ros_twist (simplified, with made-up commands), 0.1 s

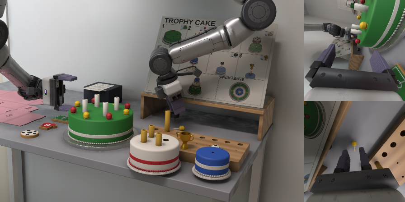R 6 -236 86, 3 -38 -92, -100 -1 -3, 28. L 148 96 110, -64 -77 0, 0 0 -100, 94. Base. Camera -1219 235 465, 92 -29 -26, -29 -96 4

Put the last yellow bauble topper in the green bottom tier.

right_twist: {linear: {x: 0.014, y: -0.037, z: -0.082}, angular: {x: -0.12, y: 0.07, z: 0.20}}
right_gripper: {position: 0.028}
left_twist: {linear: {x: 0.000, y: 0.000, z: 0.000}, angular: {x: 0.00, y: 0.00, z: 0.00}}
left_gripper: {position: 0.094}
cmd_vel: {linear: {x: 0.000, y: 0.000}, angular: {z: 0.00}}
